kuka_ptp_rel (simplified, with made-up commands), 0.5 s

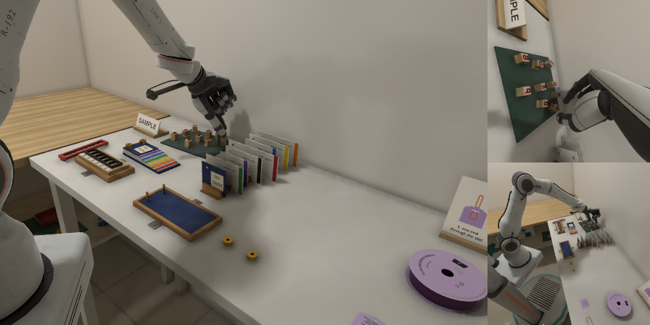R joints 29 31 100 -82 13 43, 666 -399 65, -6 -50 -86, 98 -18 3, 6, tips 29 42 177, 30 91 178, 8 48 99, -14 53 84, -30 53 77. Torso joints 523. Base. Camera -332 -272 444, 88 -17 -44, -17 -98 4

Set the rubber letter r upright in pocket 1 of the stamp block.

PTP_REL {A1 0.13, A2 1.18, A3 -0.56, A4 -1.84, A5 -0.67, A6 1.73}
GRIP(8.1)
SET_middle({middle_x 0.0, middle_y 4.9, middle_z -5.0})
